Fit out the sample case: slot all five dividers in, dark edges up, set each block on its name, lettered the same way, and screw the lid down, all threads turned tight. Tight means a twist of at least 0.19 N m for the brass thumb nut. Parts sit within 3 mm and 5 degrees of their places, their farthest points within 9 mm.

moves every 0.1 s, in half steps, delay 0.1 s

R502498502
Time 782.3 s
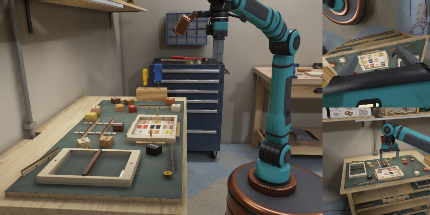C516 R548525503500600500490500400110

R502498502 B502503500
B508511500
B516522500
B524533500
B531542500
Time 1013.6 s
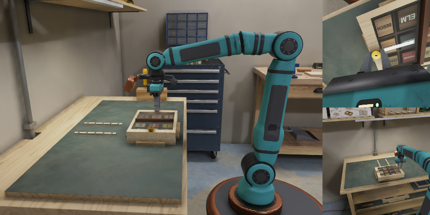C516 R492591562500600500471500404024

R502498500502632500500
R502498500500632500500
R502498500500632500500
R502498500500632500500
R502498500500632500500
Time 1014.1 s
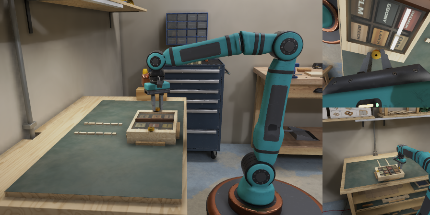C516 R492591562500600500401500483024

R502498498500632500500
R502498498500632500500
R502498498500632500500
R502498500500630500500
R502498500500630500500
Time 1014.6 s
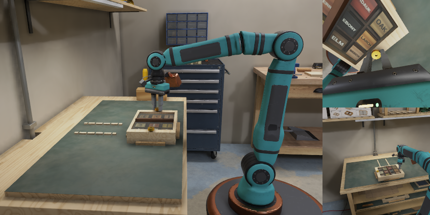C516 R492591562500600500426499567024

R502498500500630500500
R502498500500600500500
R502498500500556500500
hold
R502498500500504500500
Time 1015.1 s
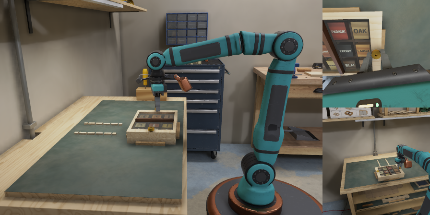C516 R492591562500600500491500600024

hold
hold
R502498500500456500510
R502498500500410500508
R502498500500376500500
R502498500500368500500
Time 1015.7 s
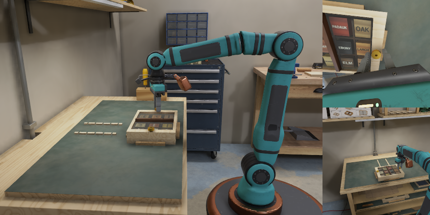C516 R492591562500600500461500592032

R502498500500368500500
R502498500500368500500
R502498500500368500500
R502498500500368500500
R502498500500368502500
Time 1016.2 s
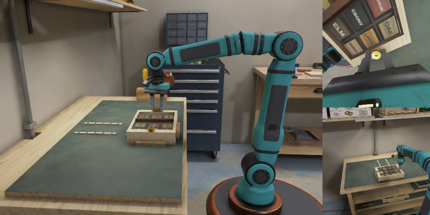C516 R492591562500600500403500526032

R502498500500370502500
R502496500500370502500
R502496500500368500500
R502498500500368500500
R502498500500368500500
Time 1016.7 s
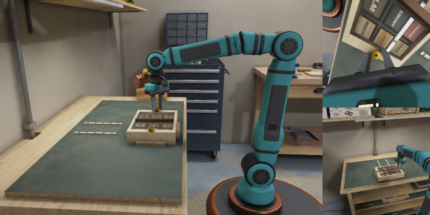C516 R492591561500600500434500425032

R502498500500368500500
R502498500498368500500
R502498500498368500500
R502498500498370500500
R502498500500370500500
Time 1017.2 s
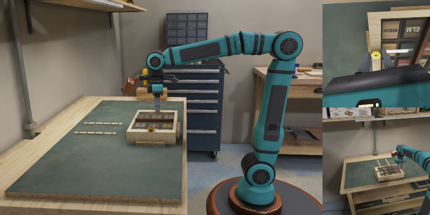C516 R492591561500600500528500404032

R502498500500368500500
R502498500500368500500
R502498502498368500500
R502498502498368500500
R500498502500368500500
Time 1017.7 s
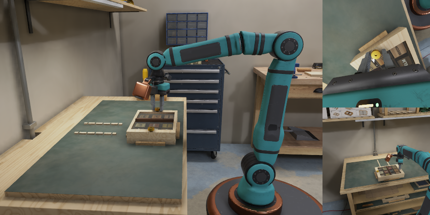C516 R493591561500600500596500472032

R500498500500368500500
R502498498500370498500
R502498500500370498500
R502498500500400500500
R502498500500444500500
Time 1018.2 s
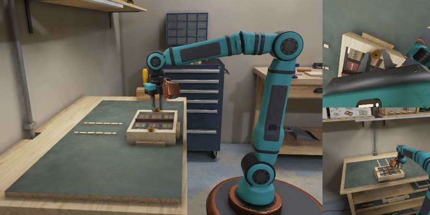C516 R492591561500600500575500566032

hold
hold
hold
R502498500500544500485
R502498500500590500500
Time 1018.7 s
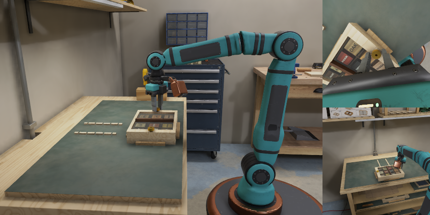C516 R492591561500600500564500576032

R502498500500624500500
R502498500500632500500
R502498500500632500500
R502498500500632500492
R502498500500632500500
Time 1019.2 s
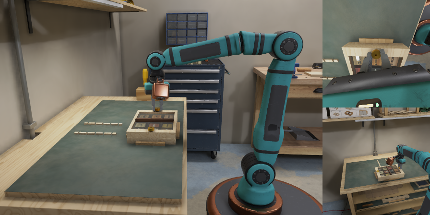C516 R492591561500600500600500495024

R502498500500632500500
R502498502500632500500
R502498502502632502500
R502498500502632500500
R504498499502632500500
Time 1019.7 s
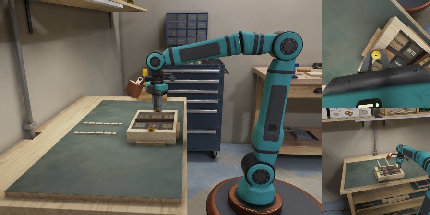C516 R492591561500600500549500413023

R504498499502632500500
R504498499502630500500
R504498499502630500504
R504498499502632500500
R504498499502632500500
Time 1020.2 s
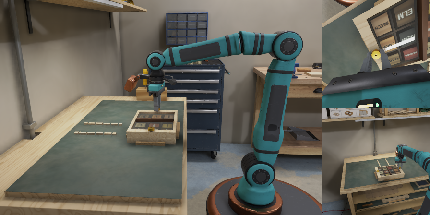C516 R492591562500600500462500408023

R504498499502632500500
R504498499500632500500
R502498498500632500500
R502498498500632500500
R502498498500632500500
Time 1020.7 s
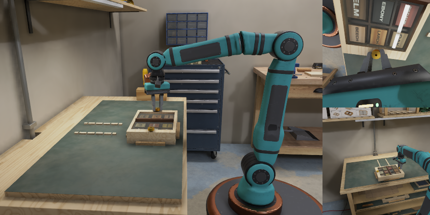C516 R492591562499600500400499493023

R502498498500632500500
R502498498500630500500
R502498498500630500500
R502498498500632500500
R502498498500630500500
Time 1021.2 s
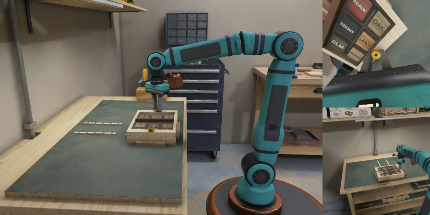C516 R493591562500600501433499574023

R500498498498600500500
R500498498498556500500
hold
hold
hold
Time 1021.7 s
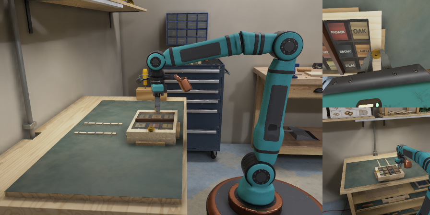C516 R493591562500600500492500600023

R502498500500500500500
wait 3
R502498500500456500510
R500498500500414500500
R500498500500380500500
R500498500500370500500
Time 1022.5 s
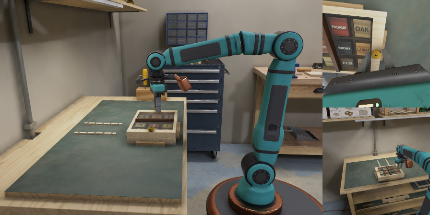C516 R492591562500600500462500593033

R502498500500366500500
R502498500500364500500
R502498500500364500500
R502498500500364500500
R502498500500364500500
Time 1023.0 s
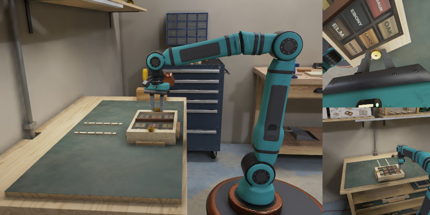C516 R492591562500600500403500526033

R502498500500364502500
R502498500500364502500
R504496499500364502500
R502496500500364500500
R502498500500364500500
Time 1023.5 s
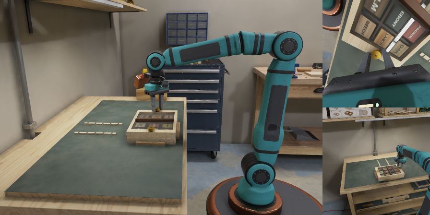C516 R492591562500600501436500423033

R502498500498364500500
R502498500498364500500
R502498500498364500500
R502498500500364500500
R502498500500370500500
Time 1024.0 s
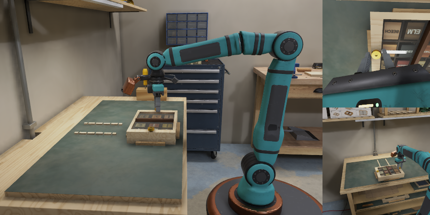C516 R492591561500600500524500403033

R502498500500406500500
hold
R502498500498486500500
hold
hold
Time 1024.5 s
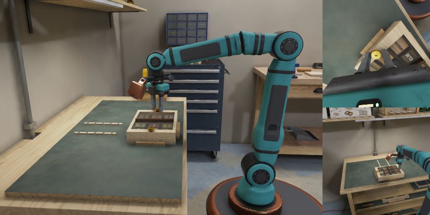C516 R492591561500600500577500436033

R502498500500544500484
R502498500500588500500
R502498500500622500500
R502498500500630500500
R502498500500630500493
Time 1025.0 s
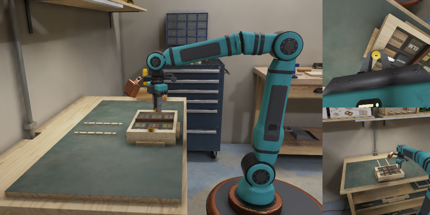C516 R492591561500600500535500406023

R502498500500630500500
R502498500500630500500
R502498500500630500500
R502498500500630500500
R502498500500630500500
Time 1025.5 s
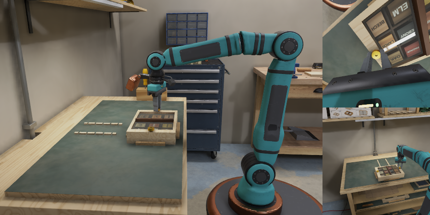C516 R492591562500600500441500419023

R502498500500630500500
R502498500500630500500
R502498500500630500500
R502498500500624500500
R502498500500598500500
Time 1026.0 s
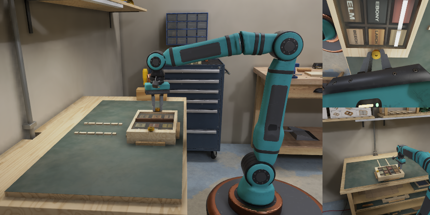C516 R492591562500600500400500496023

R502498500500570500500
R502498500500548500500
R502498500500542500500
R502498500500540500500
R502498500500540500500
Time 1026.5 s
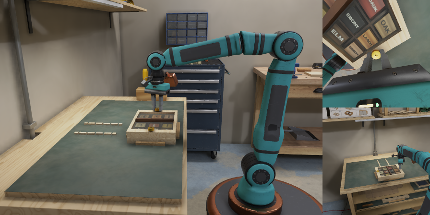C516 R492591562500600500415500553023

R502498500500538500500
R502498500500538500500
R502498500500540500500
R502498500500540500500
R502498500500540500500
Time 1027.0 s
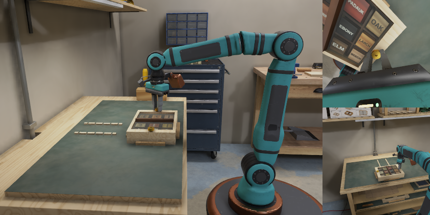C516 R492591562500600500435500576023

R502498500500538500500
R502498500500532500500
R502498500500524500500
R502498500500496500500
R502498500500488500500
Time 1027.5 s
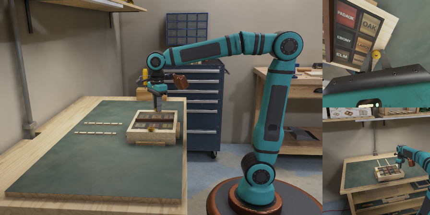C516 R493591562500600500454500589023

hold
hold
hold
R502498500500498500513
hold
